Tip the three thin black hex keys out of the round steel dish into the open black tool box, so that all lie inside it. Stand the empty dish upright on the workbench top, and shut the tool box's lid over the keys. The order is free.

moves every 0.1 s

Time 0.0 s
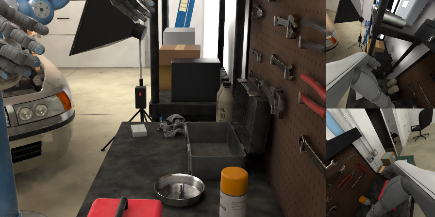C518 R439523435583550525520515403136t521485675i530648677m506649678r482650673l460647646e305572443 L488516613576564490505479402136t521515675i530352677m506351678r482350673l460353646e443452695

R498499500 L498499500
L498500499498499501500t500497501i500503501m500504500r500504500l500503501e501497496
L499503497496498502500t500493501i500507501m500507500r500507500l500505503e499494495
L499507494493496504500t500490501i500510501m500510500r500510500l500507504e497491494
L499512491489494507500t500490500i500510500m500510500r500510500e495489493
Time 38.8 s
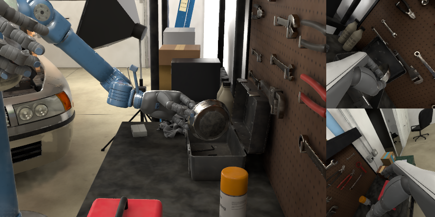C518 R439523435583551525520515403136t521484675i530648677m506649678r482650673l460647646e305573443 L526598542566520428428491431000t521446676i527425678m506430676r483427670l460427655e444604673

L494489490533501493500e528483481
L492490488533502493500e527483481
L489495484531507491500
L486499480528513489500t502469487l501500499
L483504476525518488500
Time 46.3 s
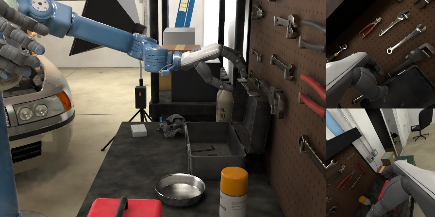C518 R439523435583551525520515403136t521484675i530648677m506649678r482650673l460647646e305573443 L562573554576565497435576502043t521466677i530401678m505402678r482401673l461398655e476562670

hold
hold
L498499500
L500500501
L506504501500500499500
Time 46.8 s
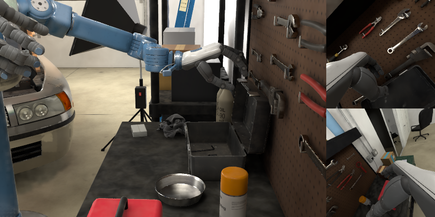C518 R439523434583551525520515403136t521484675i530648677m506649678r482650673l460647646e305573443 L563572555576565498435576502043t521466677i530401678m505402678r482401673l461398655e476562669

L513508501
L519514501500500499500
L521516502499500498500
L515517501
L507515501500500498500
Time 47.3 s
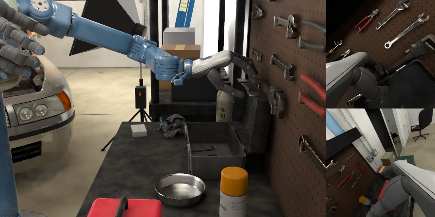C518 R440523434583551525520515403136t521484675i530648677m506649678r482650673l460647646e305573443 L572580556578563498437578502043t521466677i530401678m505402678r482401673l461398655e475565668

L501515501
L497514501500500498500
L490508500
L482502500t500501500i500499500m500499500r500499500l500499500
L473501500500500498500r500498500l500498500
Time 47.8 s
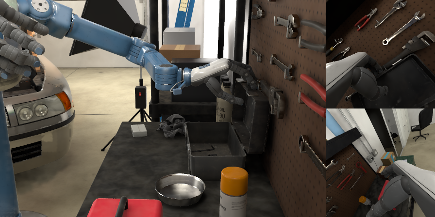C518 R439523435583551525520515403136t521484675i530648677m506649678r482650673l460647646e305573443 L570585556579561498439579501047t521466677i530398679m505398679r482400673l461398655e474567668

L467501500500500497500m501502499
L465503500500500497500t500503500i500502499m501501499r500497500l500497500
L465505500500500497500t500502500i500503499m501503499r500499500l500498500e497506500
L465509499500500496500t500504500i500501499m500501498r500497500l500496500
L466511499500500495500t500502500i500502499m500504498l500498500
